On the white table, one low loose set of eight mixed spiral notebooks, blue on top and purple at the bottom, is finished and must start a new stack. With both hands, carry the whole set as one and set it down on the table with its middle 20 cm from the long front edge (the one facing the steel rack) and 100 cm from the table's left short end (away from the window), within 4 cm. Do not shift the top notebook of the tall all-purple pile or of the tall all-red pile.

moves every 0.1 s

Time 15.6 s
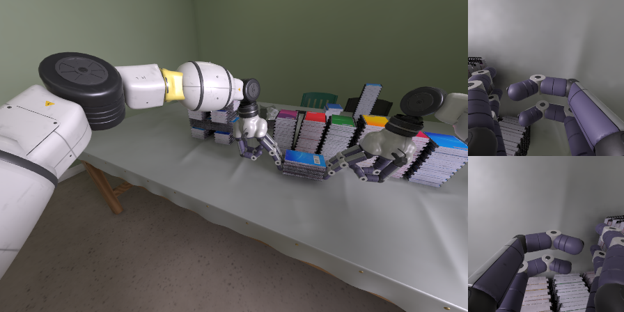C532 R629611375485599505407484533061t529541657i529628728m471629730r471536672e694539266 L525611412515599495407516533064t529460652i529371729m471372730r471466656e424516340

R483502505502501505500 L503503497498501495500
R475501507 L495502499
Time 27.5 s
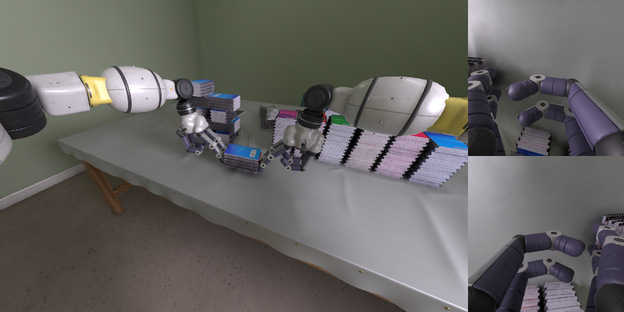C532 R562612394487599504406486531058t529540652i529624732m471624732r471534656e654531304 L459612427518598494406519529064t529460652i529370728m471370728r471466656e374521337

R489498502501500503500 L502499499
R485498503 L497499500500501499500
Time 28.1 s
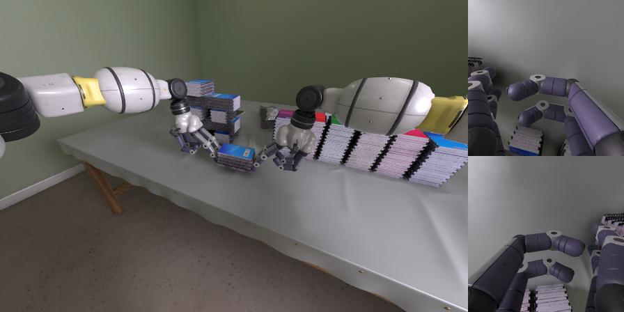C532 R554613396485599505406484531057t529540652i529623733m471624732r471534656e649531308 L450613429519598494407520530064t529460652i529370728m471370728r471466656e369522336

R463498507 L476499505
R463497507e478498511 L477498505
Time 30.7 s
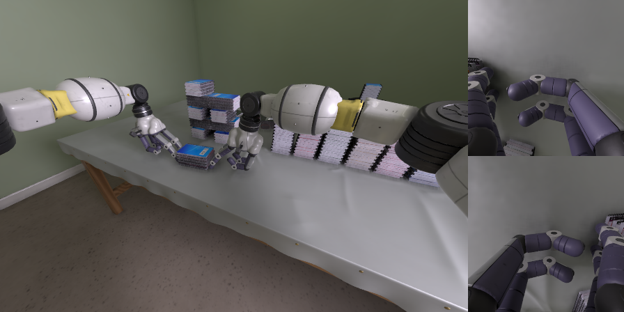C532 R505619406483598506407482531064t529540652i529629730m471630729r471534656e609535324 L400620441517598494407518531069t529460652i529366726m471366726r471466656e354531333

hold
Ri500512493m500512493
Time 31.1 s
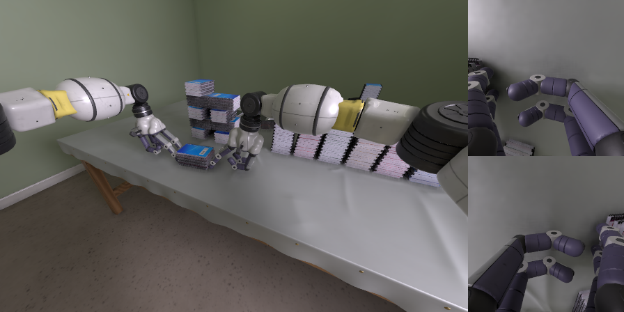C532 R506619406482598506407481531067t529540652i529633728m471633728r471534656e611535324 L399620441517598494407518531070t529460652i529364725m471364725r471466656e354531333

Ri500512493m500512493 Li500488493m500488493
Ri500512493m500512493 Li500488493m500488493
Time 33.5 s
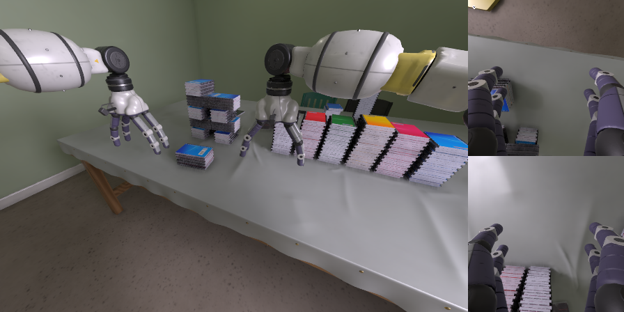C532 R540586394503600499405503532202t530383735i529616734m471617735r471384735e623514313 L391587418500600500405500532202t530617735i529383734m471383735r471617735e338509312

L500500500
hold
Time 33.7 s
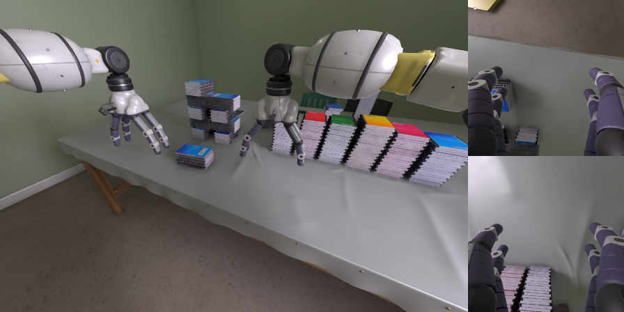C532 R540586394503600499405503532202t530383735i529616734m471617735r471384735e623514313 L391587418500600500405500532202t530617735i529383734m471383735r471617735e338509313

L500500500
hold
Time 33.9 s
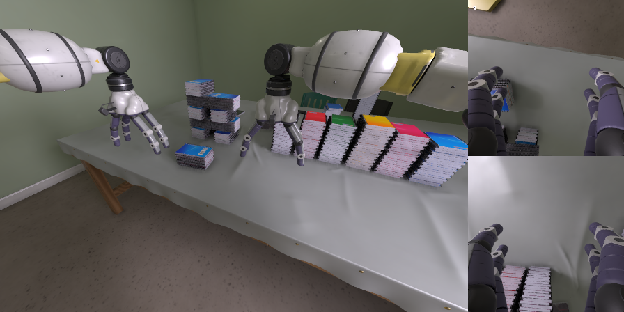C532 R540586394503600499405503532202t530383735i529616734m471617735r471384735e623514313 L391587418500600500405500532202t530617735i529383734m471383735r471617735e339509313

hold
hold
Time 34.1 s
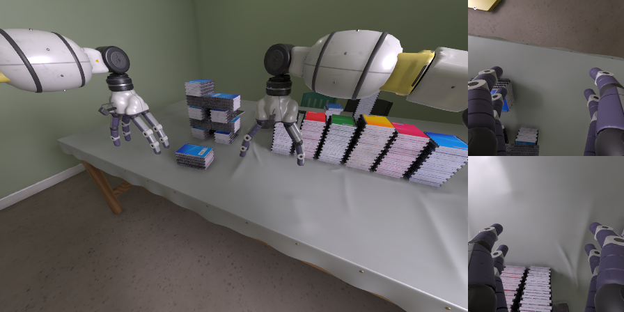C532 R540586394503600499405503532202t530383735i529616734m471617735r471384735e623514313 L391587418500600500405500532202t530617735i529383734m471383735r471617735e339509313

hold
hold
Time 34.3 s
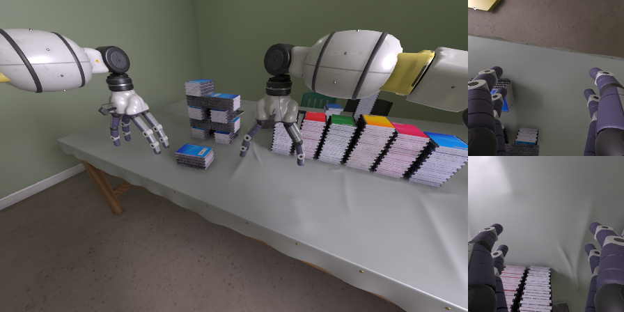C532 R540586394503600499405503532202t530383735i529616734m471617735r471384735e623514313 L391587418500600500405500532202t530617735i529383734m471383735r471617735e339509313

done
